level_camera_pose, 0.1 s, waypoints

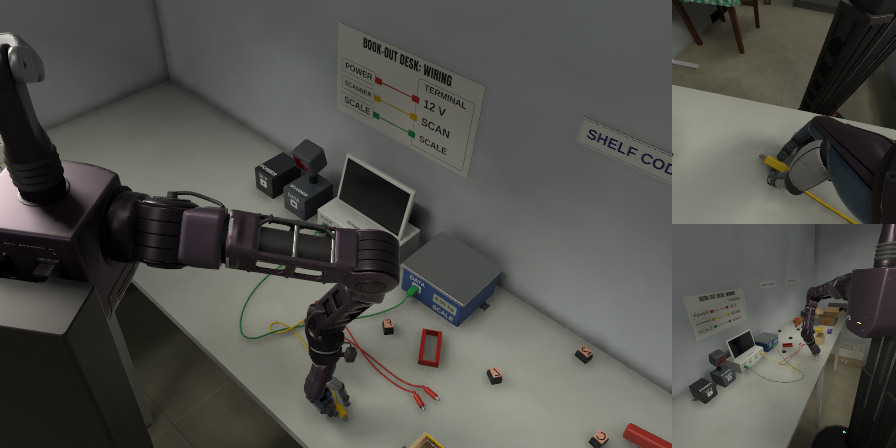R 21 1122 673, 55 82 -15, -77 42 -49, 10, tips 12 22 105, 13 51 105, 5 37 62, -8 34 55, -18 33 50. Base. Camera 1139, 1 68 74, 100 -1 0
R505781418555582485423542451010t500500500i500500500m500500500r500500500l500500500 B500500500

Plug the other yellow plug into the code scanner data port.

R507781420540588475418522448007t500504500i500499500
